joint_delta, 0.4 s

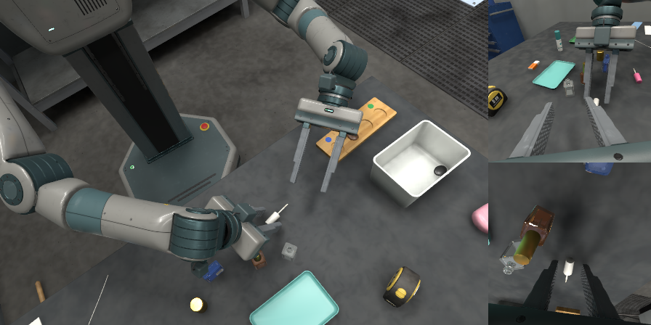R joints 61 1 -59 54 -103 78 -60, 688 137 27, -11 52 -85, -98 -21 0, 40. L joints 25 41 -18 98 82 -58 142, 692 246 103, 51 -70 -50, -80 -60 0, 55. Torso joints 721. Camera 920 53 724, -49 14 -86, 50 85 -14

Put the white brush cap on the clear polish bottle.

R496494497492496492497500
